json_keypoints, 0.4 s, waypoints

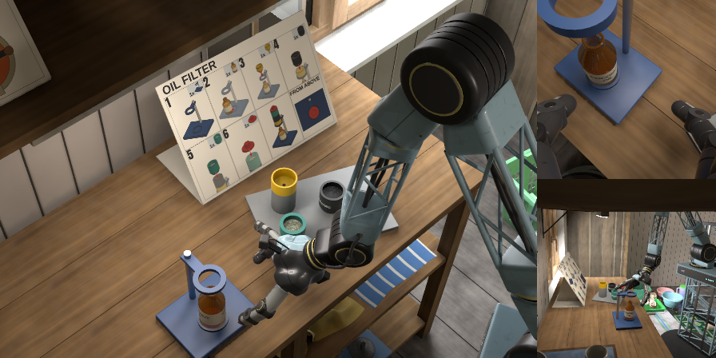R 617 -56 97, 62 15 -77, 24 -97 0, 118, tips 0 -74 176, 30 124 157, 0 67 178, -30 124 157. Camera 249 719 1480, 26 -58 -77, -91 -42 1
{"arm": {"points": [542.5, -74.4, 189.1, 600.0, 11.0, 96.6, 633.6, -122.7, 96.9], "thumb": [0.0, -73.9, 176.3], "index": [30.3, 124.5, 157.0], "middle": [0.0, 67.2, 178.3], "ring": [-30.3, 124.5, 156.9]}}

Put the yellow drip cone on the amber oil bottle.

{"arm": {"points": [551.4, -146.2, 227.4, 630.3, -93.6, 135.7, 627.9, -203.4, 136.4], "thumb": [0.0, -62.2, 176.4], "index": [30.3, 124.8, 156.7], "middle": [0.0, 49.2, 178.3], "ring": [-30.3, 125.2, 156.6]}}
